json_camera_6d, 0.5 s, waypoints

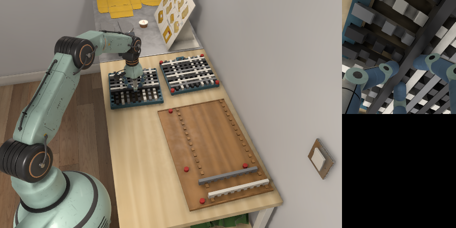R -173 -126 1551, 1 70 71, -17 -70 69, 26, tips 0 -9 147, 23 15 146, -23 15 146. Base. Camera 1073, 0 -69 -72
{"arm": {"position": [-0.173, -0.126, 1.551], "rotation": [-0.985, 0.129, -0.115, -0.172, -0.701, 0.692], "gripper": 0.026, "thumb": [0.000, -0.009, 0.147], "index": [0.023, 0.015, 0.146], "middle": [-0.023, 0.015, 0.146]}, "base": [0.000, 0.000, 0.000]}

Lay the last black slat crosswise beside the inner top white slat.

{"arm": {"position": [-0.173, -0.126, 1.551], "rotation": [-0.985, 0.130, -0.114, -0.172, -0.702, 0.691], "gripper": 0.052, "thumb": [0.000, -0.019, 0.146], "index": [0.035, 0.021, 0.146], "middle": [-0.034, 0.021, 0.146]}, "base": [0.000, 0.000, 0.000]}
